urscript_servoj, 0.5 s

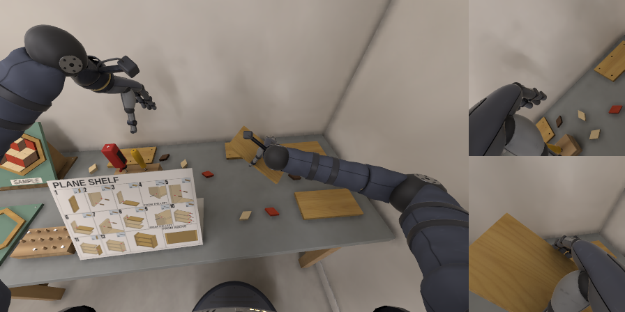R joints 63 36 -81 107 18 -77 116, 604 -95 177, 33 33 -88, 85 -52 12, 96, tips 14 -12 121, 21 118 116, 4 119 116, -13 118 114, -28 113 96. L joints 78 57 -51 109 68 -91 39, 551 268 392, 0 0 -100, -100 10 0, 96, tips 15 12 123, 21 -106 124, 4 -106 125, -13 -107 122, -28 -104 102. Torso joints 783. Base. Head 0 47. Camera 130 0 674, 68 0 -73, 0 -100 0
servoj([1.1065, 0.6270, -1.4189, 1.8741, 0.3080, -1.3380, 2.0179]) # right
rq_move(0) # right
set_thumb([0.014, -0.012, 0.121]) # right
set_index([0.021, 0.118, 0.116]) # right
set_middle([0.004, 0.119, 0.116]) # right
set_ring([-0.013, 0.118, 0.114]) # right
set_little([-0.028, 0.113, 0.096]) # right
servoj([1.3571, 0.9864, -0.8888, 1.9057, 1.1836, -1.5945, 0.6743]) # left
rq_move(0) # left
set_thumb([0.015, 0.012, 0.123]) # left
set_index([0.021, -0.106, 0.124]) # left
set_middle([0.004, -0.106, 0.125]) # left
set_ring([-0.013, -0.107, 0.122]) # left
set_little([-0.028, -0.104, 0.102]) # left
set_torso([0.783])
set_base([0.000, 0.000, 0.0000])
set_head([0.0009, 0.8212])

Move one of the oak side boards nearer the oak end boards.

servoj([1.0691, 0.7077, -1.2977, 2.0113, 0.1363, -1.3484, 2.2738]) # right
set_thumb([0.015, 0.009, 0.125]) # right
set_index([0.021, 0.105, 0.120]) # right
set_middle([0.004, 0.114, 0.118]) # right
set_ring([-0.013, 0.116, 0.115]) # right
servoj([1.3573, 0.9872, -0.8885, 1.9074, 1.1837, -1.5947, 0.6749]) # left
set_head([-0.0009, 0.8212])
